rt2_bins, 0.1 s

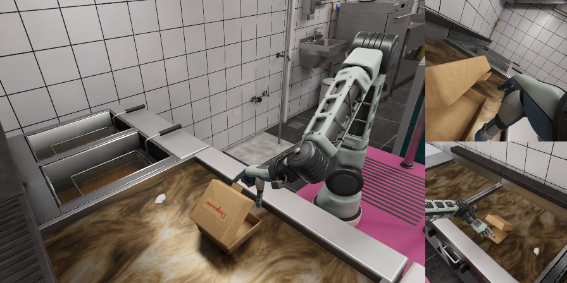R 728 -135 87, 27 -25 -93, 5 -96 27, 61, tips 13 -11 103, 13 89 104, 5 36 62, -8 34 55, -18 33 50. Camera 1174 307 617, -53 -69 -49, -77 63 -6

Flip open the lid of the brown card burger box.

0 141 128 119 126 117 133 64 128 128 128 128 128 128 128 128 128 128 128 128 128 128 128
